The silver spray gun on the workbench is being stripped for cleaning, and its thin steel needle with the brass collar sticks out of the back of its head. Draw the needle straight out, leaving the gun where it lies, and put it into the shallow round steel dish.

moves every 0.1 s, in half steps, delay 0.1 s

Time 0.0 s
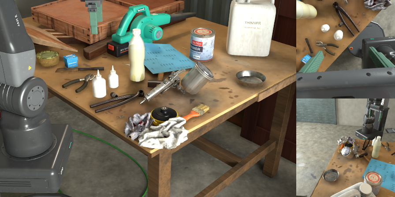C530 R460613557500600500497500400110e405533486

hold
R510502497500494500500
R528508497502486499489
R546514496502478499500
R563518495502470496483
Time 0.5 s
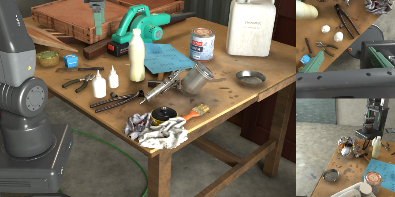C530 R464614557500600501504501400099e405533488

R571522493502464496500
R571522493502464496489
R571522493502464496500
R571522493502464496490
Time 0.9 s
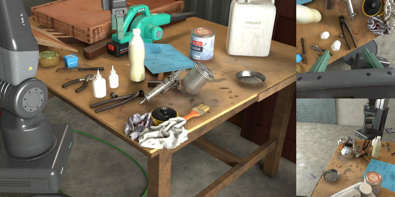C530 R479619556502600503530502405078e410533496

R571522493502464496500
R570524494501464494489
R567526494501464494500
R567528494502464496490
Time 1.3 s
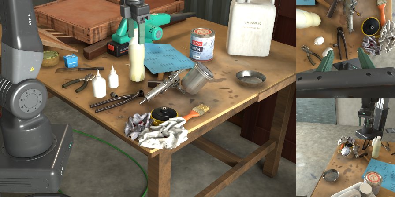C530 R494624555504600505554502416057e418534504

R565532495504464495500
R564536496504464495489
R559540497502464496500
R558546498502464496495
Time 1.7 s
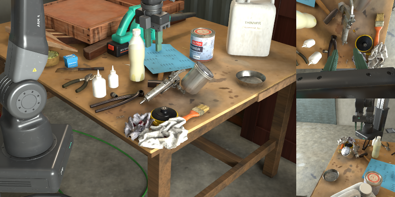C530 R508632554504600508575502434036e428536510

R549552499502464496500
R538558502502464496500
R525554504502470496500
R512544503502478496500
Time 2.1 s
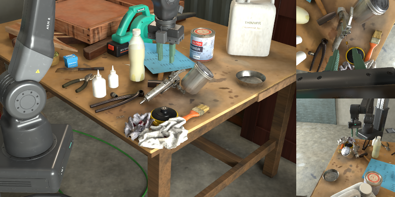C530 R518644554504599511590501456031e440539516

R504526502500486497500
hold
hold
R498498497
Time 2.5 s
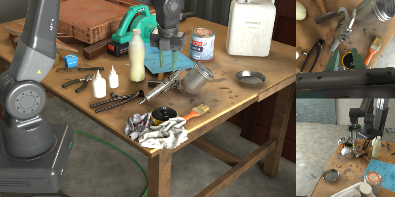C530 R520649555504599511593500464031e444541518

hold
hold
R498498497
hold
R498498497
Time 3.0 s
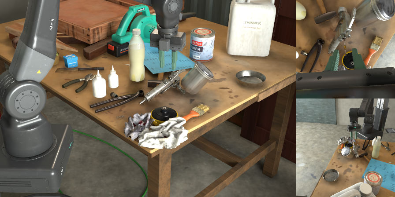C530 R519649555504599511593500464031e444541518

hold
hold
R500516503
R499534506502498499500
R499546508
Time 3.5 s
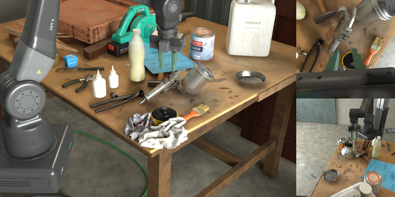C530 R519651555504599511593500464031e444541519

R500544507
R501536504
R498524501
R497510500
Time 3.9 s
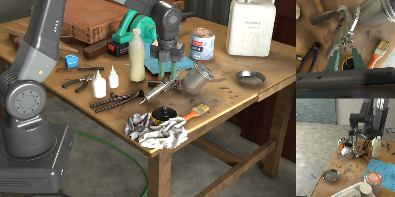C530 R520660556505599512594500465031e449544522

hold
hold
R500498500500498500469
hold
R499498498500500500500
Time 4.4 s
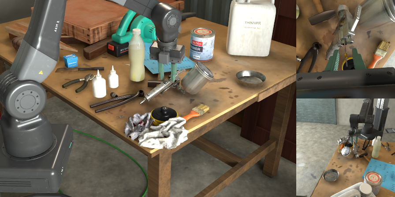C530 R520661556505599512594500465031e449544523

hold
hold
hold
hold
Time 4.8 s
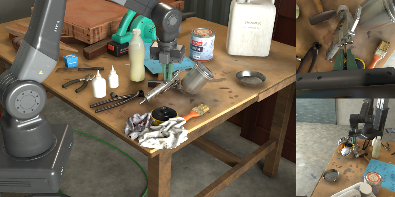C530 R520661556505599512594500465006e449544523

R499500498
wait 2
R496496491
R493492483
R490486475
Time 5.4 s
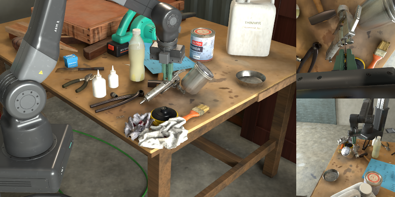C530 R519660556505599512594500465006e449544522

R488482469
R486480466
R486480463
R487482468
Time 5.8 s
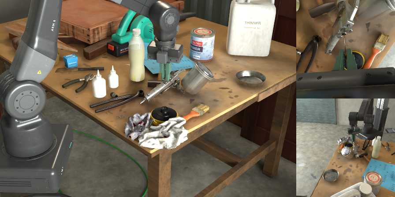C530 R517657550505599512594500465006e446542518

R489486474
R494490485
hold
hold
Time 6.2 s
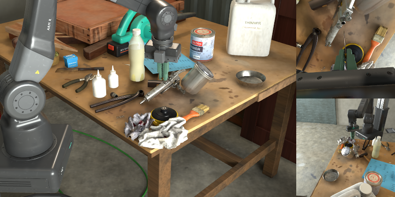C530 R515654545505599512594500465006e442540515

hold
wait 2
R498498501
hold
hold
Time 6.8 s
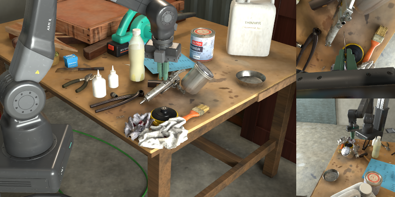C530 R515654545505599512594500465006e442540515

hold
R510486503502506499500
R521470512502512496500
R535448522505520494500
R548436529506526491500
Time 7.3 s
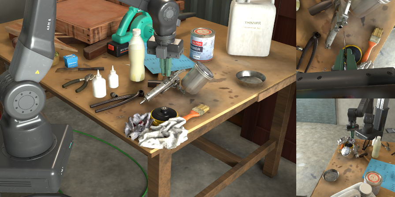C530 R518650547507599512591499459006e442540515

R562432535506530491500
R572440539507532490500
R581456545507534490500
R587472549507534490500
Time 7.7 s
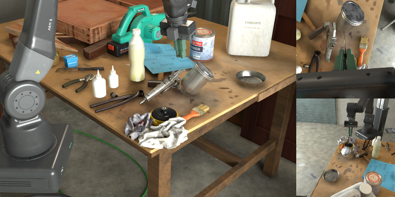C530 R533637555517597515579495439006e443540516

R589492552507534490500
R589506552508532487500
R589520552508532487500
R588526550509534489500
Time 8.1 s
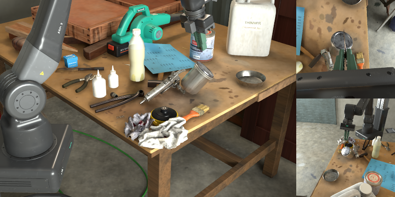C530 R552636566528595514562494421006e454547524

R587528549507534490500
R585528547506532488500
R585530547508532487500
R585534547508534487500
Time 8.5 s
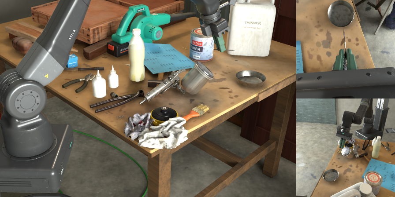C530 R571642577537592510540494408006e467558534

R581540545508534487500
R577548543507532490500
R572556539507532490500
R567566535506532488500
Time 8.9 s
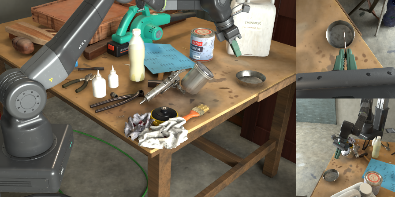C530 R589652587546589504515497401006e479574545

R555570529505524489500
R541570522504514492500
R525556514
R513538508502502499500
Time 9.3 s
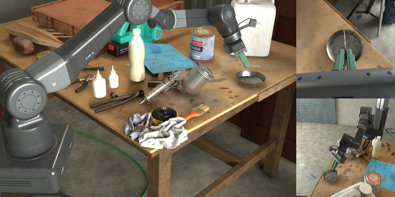C530 R600667593551586499499500400006e489594553

R504516502
R499506498
hold
hold
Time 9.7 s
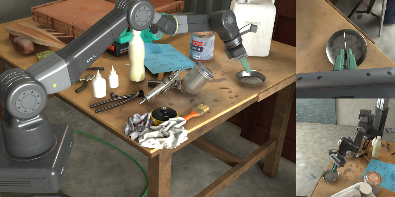C530 R601671594551586500499500400006e490599554

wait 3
R496496498
hold
R499496498
hold
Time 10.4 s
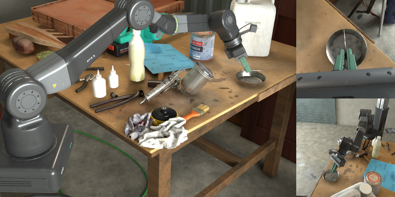C530 R601670593551586500499500400006e490599554

hold
R496512498
R495528496
R495538496
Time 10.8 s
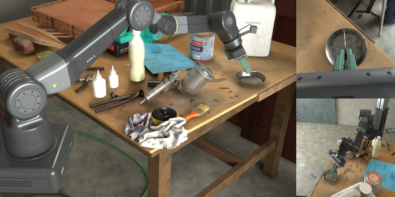C530 R601673593551586499499500400006e490599554

R496536498
R496528498
R497518500
R499506498
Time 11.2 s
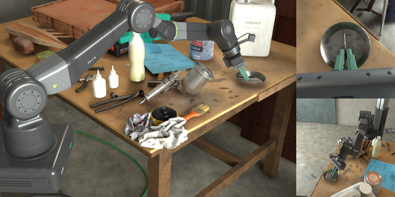C530 R600680593551586499499500400006e491602555

hold
hold
hold
R499498498499500498519
hold
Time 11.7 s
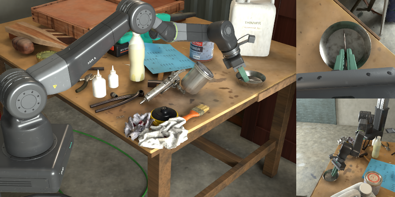C530 R600681593551586499499500400006e491602555

R497498500
hold
hold
hold
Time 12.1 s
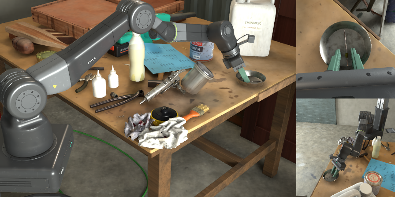C530 R600681593552586499499500400025e491602555

R496488498
R492474499
R486452498
R479430498
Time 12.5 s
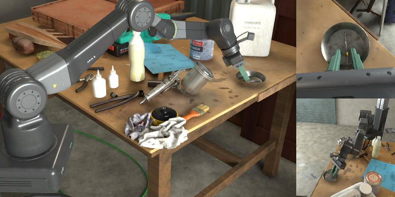C530 R599677593552586499499500400025e491600555

R476414497
R474410499
R479422498
R483444497
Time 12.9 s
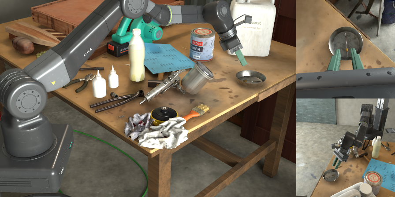C530 R595660593552585499499500400025e485589553

R489468498
hold
hold
R499498498
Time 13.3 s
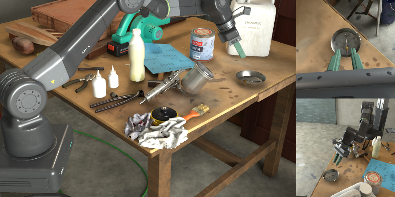C530 R593654593552586499499500400025e483585552

hold
hold
hold
hold
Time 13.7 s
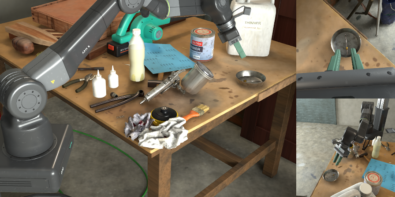C530 R593654593552586499499500400025e483585552

hold
hold
